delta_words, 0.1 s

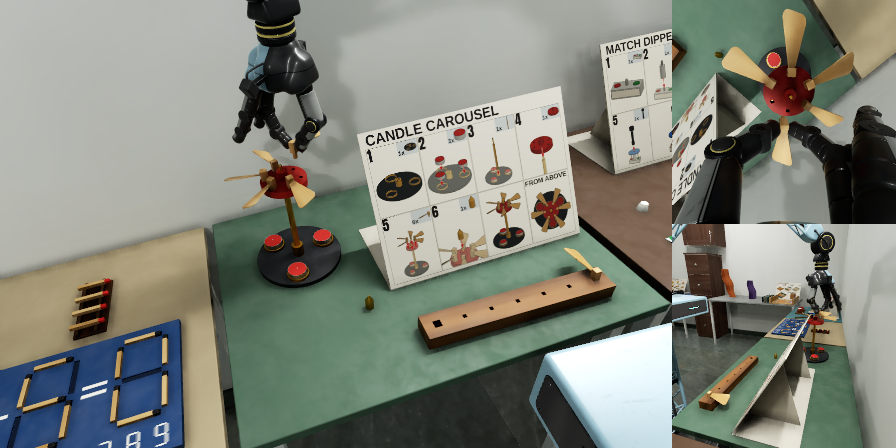R -115 383 703, -3 100 4, -87 -5 50, 7, tips 0 -16 176, 30 103 173, 0 14 178, -30 100 175. Camera 653, -6 64 76, 100 10 0

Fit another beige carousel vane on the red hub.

R left 10 down 11 away 4 tipaway 1 tipleft 1 close 7t500509497i500505496m500486493r500500500
